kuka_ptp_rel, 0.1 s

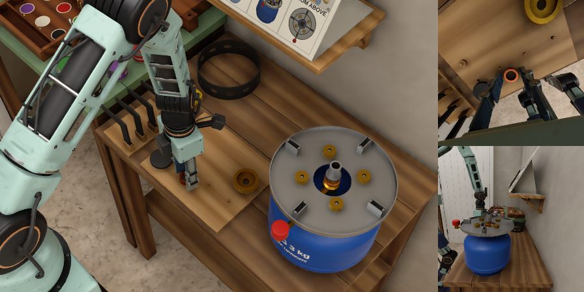R joints -5 51 8 117 -28 14 51, 430 90 34, 0 0 -100, -22 -97 0, 42. Torso joints 390. Camera -5 -518 1214, 38 43 -82, 73 -68 -2

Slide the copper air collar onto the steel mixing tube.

GRIP(2.5)
